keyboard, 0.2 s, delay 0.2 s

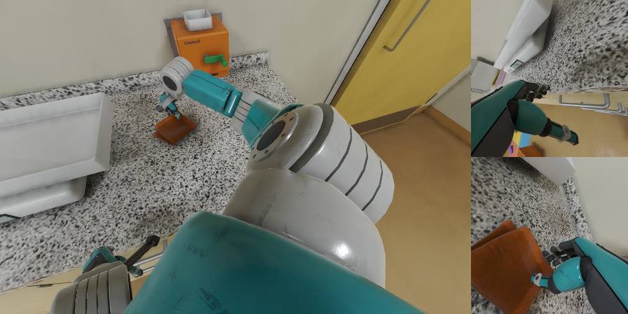R -192 367 397, 5 100 -4, -80 7 59, 27, tips 10 11 83, 14 48 85, 2 48 84, -10 50 82, -19 59 72. L -211 376 9, 0 100 0, 90 0 -44, 63, tips 10 8 81, 14 -69 82, 3 -70 83, -8 -70 80, -19 -69 68. Camera 417, 0 84 55, 100 0 0

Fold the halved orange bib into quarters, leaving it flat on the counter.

R> a3 r1 w3 z22 thumb 0 1 1 index 1 -1 0 ring 1 4 -1
